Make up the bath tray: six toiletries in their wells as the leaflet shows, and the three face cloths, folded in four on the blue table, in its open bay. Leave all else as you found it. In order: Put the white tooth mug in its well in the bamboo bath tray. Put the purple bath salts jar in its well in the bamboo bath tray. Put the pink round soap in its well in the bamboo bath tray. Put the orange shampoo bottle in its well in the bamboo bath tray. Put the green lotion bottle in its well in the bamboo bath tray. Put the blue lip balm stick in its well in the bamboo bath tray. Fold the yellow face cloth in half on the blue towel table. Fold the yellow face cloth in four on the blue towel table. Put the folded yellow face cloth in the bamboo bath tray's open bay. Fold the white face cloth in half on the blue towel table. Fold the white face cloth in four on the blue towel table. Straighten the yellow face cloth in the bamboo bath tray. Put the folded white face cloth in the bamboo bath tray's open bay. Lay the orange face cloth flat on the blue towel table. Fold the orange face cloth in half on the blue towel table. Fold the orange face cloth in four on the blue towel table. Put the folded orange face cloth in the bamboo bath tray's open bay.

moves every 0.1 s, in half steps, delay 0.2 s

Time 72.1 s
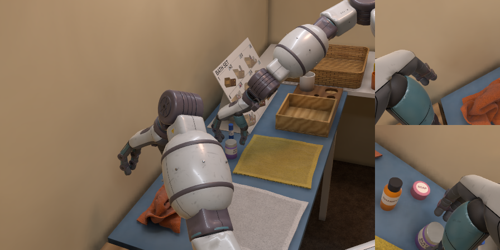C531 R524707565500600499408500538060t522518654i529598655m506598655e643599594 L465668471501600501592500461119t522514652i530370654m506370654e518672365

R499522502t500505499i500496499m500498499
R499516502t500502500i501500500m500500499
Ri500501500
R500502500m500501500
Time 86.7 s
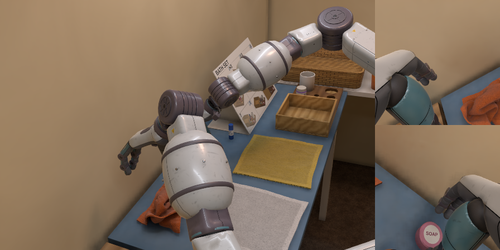C531 R490710561501600500405501531071t522514653i529605655m506605654e617618591 L465668471501600501592500461119t522514652i530370654m506370654e518671365

R500528500t500503500i500498500m500498500
R500524500t500501500i500499500
R500518500m500499500
R500510500t500504500i500497500m500498500
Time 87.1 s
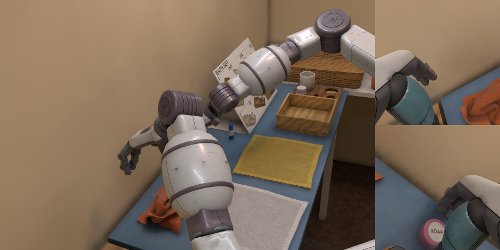C531 R490716561500600500405500531067t522516653i530603655m506603654e616620591 L465668471501600501592500461119t522514652i530370654m506370654e518671365

Rt500499500i500499500m500499500
Rt500503500i500497500m500498500
Rt500498500i500499500m500499500
hold
Rt500502500i500497500m500497500
Rt500504500i500495500m500493500
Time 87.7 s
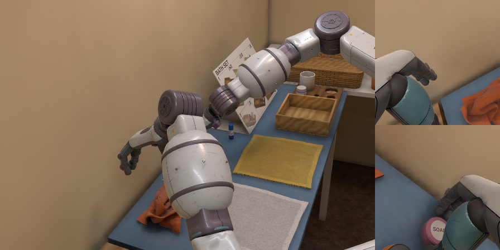C531 R490717561500600500405500531065t522516653i530601655m506601655e616621591 L465668471501600501592500461119t522514652i530370654m506370654e518671365

Ri500495500m500495500
Rt500504500i500495500m500495500
Rt500504500i500495500m500495500
Ri500496500
Rt499500500i500499500m500499500
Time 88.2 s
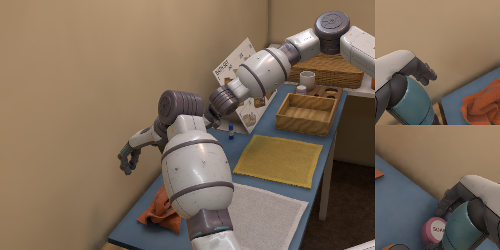C531 R490717561500600500405500531053t522521653i530594655m506594655e616621591 L465668471501600501592500461119t522514652i530370654m506370654e518671365

Rt500504499i500497499m500499499
Rt500507499i500495499m500497499
hold
Ri500496500
Rt500506499i500496500
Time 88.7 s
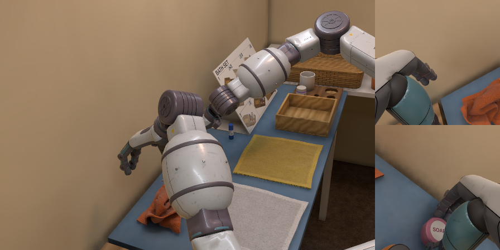C531 R490717561500600500405500531046t522524653i530590654m506591654e616621591 L465668471501600501592500461119t522514652i530370654m506370654e518671365

hold
Rt500505499m500498500
Rt500504500i500497500
Rt500503500i500498500m500499500
Rt500503500
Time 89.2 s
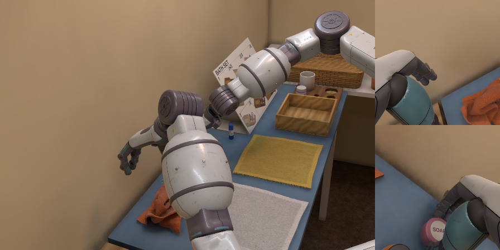C531 R490717561500600500405500531045t522524653i530590655m506591654e616621591 L465668471501600501592500461119t522514652i530370654m506370654e518671365

hold
Rt501507499i500496499m500498500
hold
Rt501508499i499495499m500497500
hold
Rm500497499
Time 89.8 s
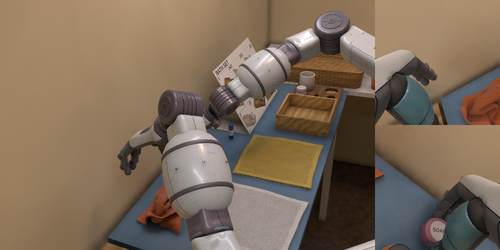C531 R490717561500600500405500531045t522524653i530589655m506590655e616621591 L465668471501600501592500461119t522514652i530370654m506370654e518671365

Rt500508499
hold
R500490500
R502472501
R501444503
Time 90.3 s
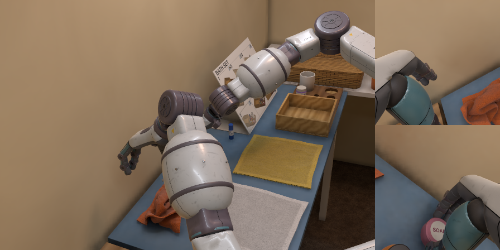C531 R490717561500600500405500531045t522524653i529589655m506590654e616621591 L465668471501600501592500461119t522514652i530370654m506370654e518671365

R503418504502500501500
R511404504
R530406508e546466512
R552426513500502500500
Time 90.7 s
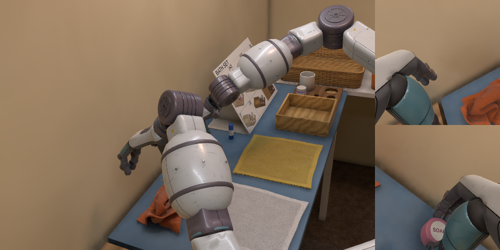C531 R491703562499600500405499531045t522524653i529589655m506590654e620614591 L465668471501600501592500461119t522514652i530370654m506370654e518671365

R573450520498508499500
R588474523499512497500
R597488524501512498500
R598496522500510500500
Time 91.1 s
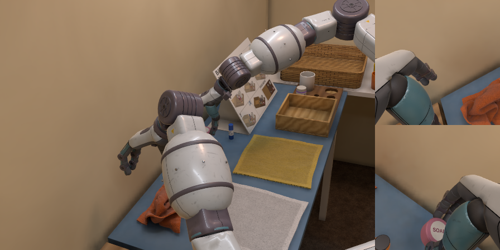C531 R502692565499600500406499534045t522524653i529589655m506590654e630610594 L465668471501600501592500461119t522514652i530370654m506370654e518672365

R599500523500510500500
R598500525499510497500e592520528
R598498525499510497500
R597498524499510497500
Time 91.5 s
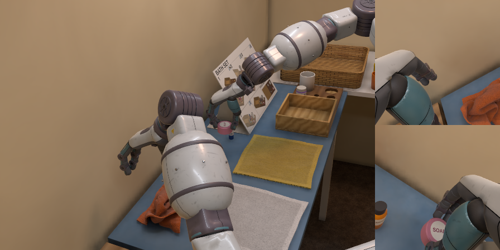C531 R521691569498600501409498541045t522524653i529589655m506590654e649610600 L465668471501600501592500461119t522514652i530370654m506370654e518672365

R597498524501510498500
R598500525501510498500
R598500525499510497500
R598500529499510497500
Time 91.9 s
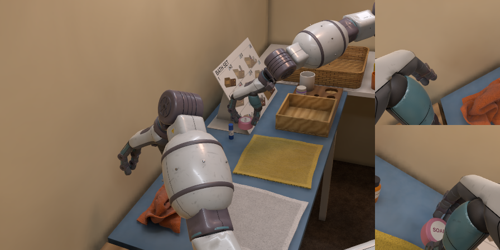C531 R543690574499600500412499548045t522524653i529589655m506590654e673618606 L465668471501600501592500461119t522514652i530370654m506370654e518671365

R595498535501508498500e603568504
R590500543501510498500e600578501
R585500554501514498500
R579502564499516497500
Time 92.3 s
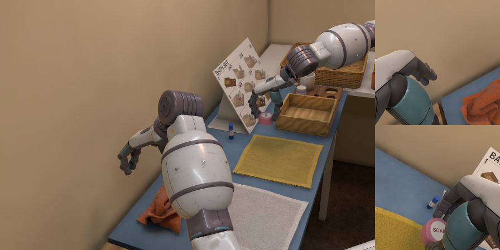C531 R562690581499600500415499553045t522524653i529589655m506590654e694631607 L465668471501600501592500461119t522514652i530370654m506370654e518671365

R572502572499518497500
R567502576501518498500
R565502577501516498500
R566504578501516498500
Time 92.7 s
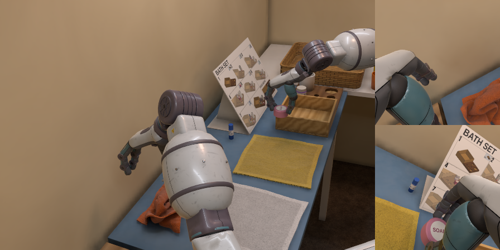C531 R577690594499600500422499563045t522524653i529589655m506590654e711647604 L465668471501600501592500461119t522514652i530370654m506370654e518671365

R566502578501516498500
R566502578501516498500
R565502577501516498500
R565502577501516498500e540552474
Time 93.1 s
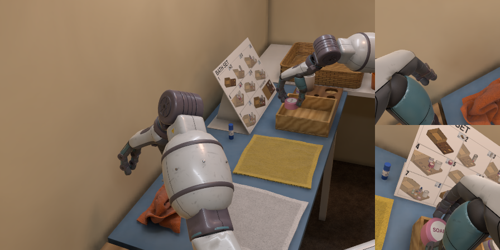C531 R589691608499600500428500570045t522524653i529589655m506590654e720658600 L465668471501600501592500461119t522514652i530370654m506370654e518671365

R566500575501516498500e540546474
R567500576501516498500e535544474
R566502575503516499500e530540475
R565502577503516499500e527536476
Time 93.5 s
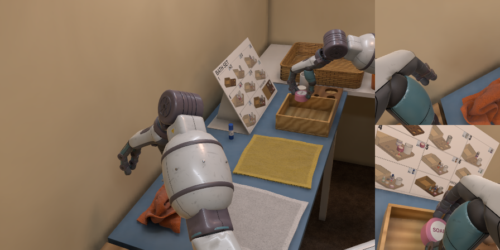C531 R604691625500600500438500578045t522524653i529589655m506590654e730672594 L465668471501600501592500461119t522514652i530370654m506370654e518671365

R565502577501514498500e523532479
R565500577500514500500e520524481
R566502575500516500500
R566502575501516498500
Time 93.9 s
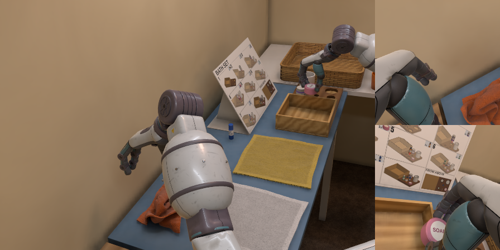C531 R617692640499600500446500584045t522524653i529589655m506590654e735679589 L465668471501600501592500461119t522514652i530370654m506370654e518671365

R564500574503516499500
R564502574503516499500
R566502575503516499500
R564500574501516498500t499507499i500495499e508502493
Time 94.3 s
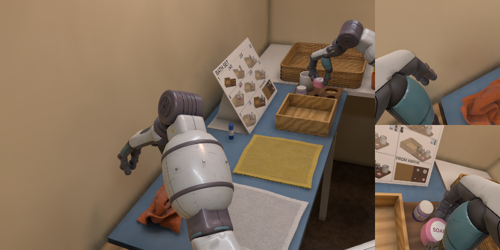C531 R630692655499600500456500590045t522524653i529589655m506590654e738683586 L465668471501600501592500461119t522514652i530370654m506370654e518672365

R561502571500520500500e506496497
R558506569500520500500
R557518566503514499500
R547540556503508499500
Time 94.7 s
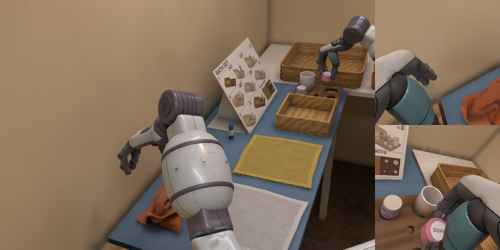C531 R643693670499600499467500595045t521524653i530589654m506590654e739684585 L465668471501600501592500461119t522514652i530370654m506370654e518672365

R532568536
R515578518
R506568506
R500544500
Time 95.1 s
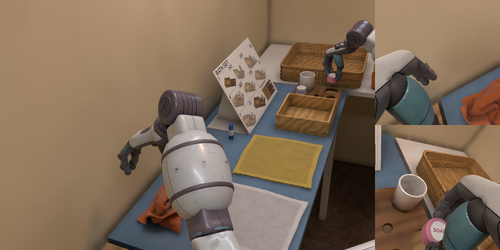C531 R650705678500600500471500596045t521524653i530589654m506590654e741688582 L465668471501600501592500461119t522514652i530370654m506370654e518672365

R498520499
hold
hold
hold
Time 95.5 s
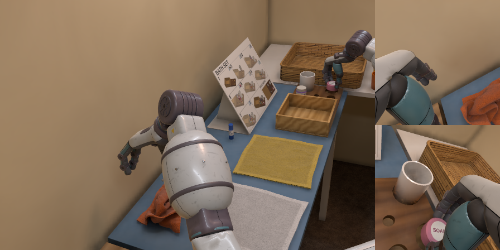C531 R650710679500600501471499596045t521524653i530589654m506590654e741690581 L465668471501600501592500461119t522514652i530370654m506370654e518671365

Re504492500
R498502499
R498504499
R497508498498500499500
R497510498t501507499
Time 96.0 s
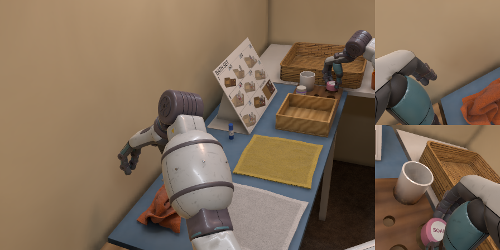C531 R650711678500600501471499596045t521524653i530589654m506590654e742689581 L465668471501600501592500461119t522514652i530370654m506370654e518671365

R497510498
R498510499
R500510500
R500510500
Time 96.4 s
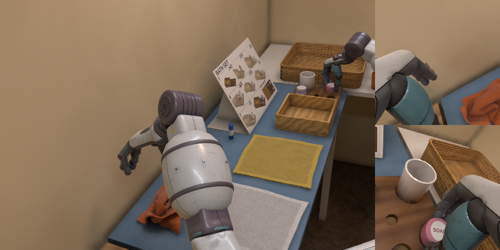C531 R649713678500600500471500596045t521524653i530589654m506590654e742689581 L465668471501600501592500461119t522514652i530370654m506370654e518671365

R500510500
R500510500
R500512500
R500510500
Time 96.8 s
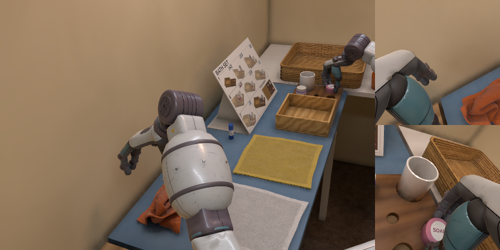C531 R649715678500600500471500596045t521524653i530589654m506590654e742689581 L465668471501600501592500461119t522514652i530370654m506370654e518671365

R500508500
hold
R500500500
hold
hold
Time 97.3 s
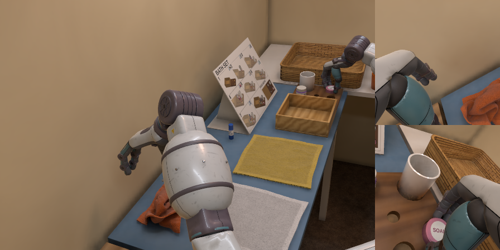C531 R649716678500600500471500596045t521524653i530589654m506590654e742690580 L465668471501600501592500461119t522514652i530370654m506370654e518671365

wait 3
Rt501507499i500497499
Rt501503500i500499500m500499500
Rt500499500i500501500m500501500
hold
Rt500499500m500501500
